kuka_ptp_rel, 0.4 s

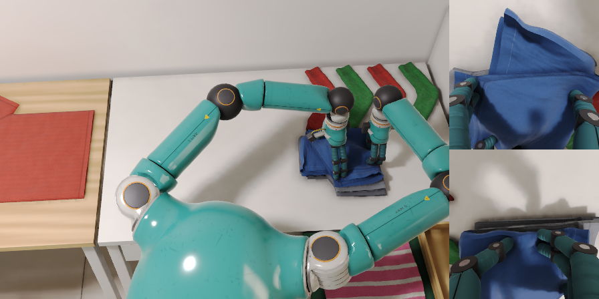R joints 124 77 -81 94 101 -89 -159, 571 -266 42, 0 0 -100, -92 -39 0, 34, tips 0 -24 145, 12 27 147, -12 27 147. L joints 143 16 -94 59 -66 82 109, 522 -154 43, 0 -1 -100, 79 61 -1, 126, tips 0 75 146, 12 -74 147, -12 -74 146. Torso joints 268. Base. Camera -483 -234 1377, 55 22 -80, 35 -94 -2

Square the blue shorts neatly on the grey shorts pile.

R: PTP_REL {A1 -0.24, A2 -0.06, A3 -0.02, A4 -0.01, A5 -0.14, A6 0.23, A7 -0.01}
R: GRIP(32.7)
L: PTP_REL {A1 -0.21, A2 -0.05, A3 -0.09, A4 -0.10, A5 -0.12, A6 -0.14, A7 -0.11}
